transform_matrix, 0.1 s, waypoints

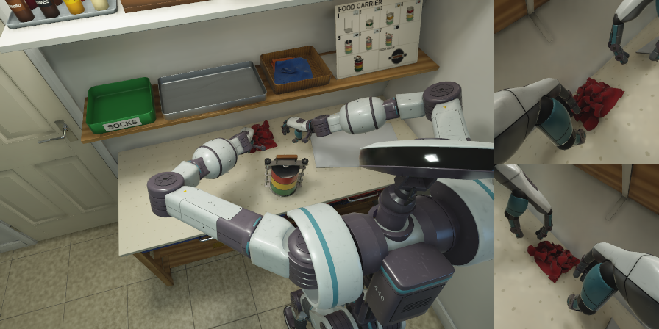R 765 -46 899, 19 8 -98, 89 41 21, 42, tips 21 27 153, 30 89 154, 6 89 155. L 780 178 877, 16 -5 -99, -94 30 -17, 39, tips 22 -28 153, 30 -88 154, 6 -88 155. Base. Camera -142 396 2036, 57 -13 -81, -25 -97 -2
right matrix: -0.419 0.888 0.187 0.765 0.908 0.410 0.085 -0.046 -0.002 0.205 -0.979 0.899; gripper: 0.042; thumb: 0.021 0.027 0.153; index: 0.030 0.089 0.154; middle: 0.006 0.089 0.155
left matrix: -0.307 -0.937 0.163 0.780 -0.952 0.303 -0.050 0.178 -0.003 -0.171 -0.985 0.877; gripper: 0.039; thumb: 0.022 -0.028 0.153; index: 0.030 -0.088 0.154; middle: 0.006 -0.088 0.155
base: 0.000 0.000 0.000

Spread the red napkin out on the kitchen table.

right matrix: -0.420 0.888 0.188 0.771 0.908 0.412 0.083 -0.040 -0.004 0.206 -0.979 0.894; thumb: 0.022 0.026 0.153; middle: 0.006 0.090 0.155
left matrix: -0.304 -0.937 0.170 0.790 -0.953 0.300 -0.048 0.172 -0.006 -0.177 -0.984 0.869; thumb: 0.022 -0.029 0.153; middle: 0.006 -0.088 0.154
